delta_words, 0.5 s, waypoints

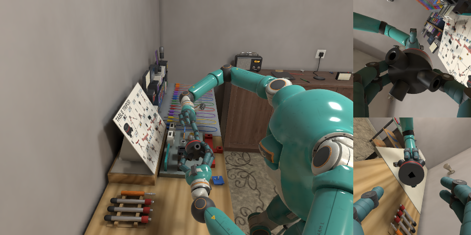R 66 494 813, 6 17 -98, -49 -85 -18, 89, tips 0 -54 145, 12 52 147, -12 52 147. L 73 512 704, -5 -17 98, -88 48 4, 58, tips 0 37 144, 12 -39 147, -12 -37 147. Base. Camera 747, 1 47 88, 100 -1 0

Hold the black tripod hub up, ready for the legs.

R left 1 down 2 near 8 tipnear 1 ccw 1 close 1t500500501i500500500m500500500 L right 1 up 2 away 2 tipaway 0 close 15t500477496i500524495m500525494 B500500500
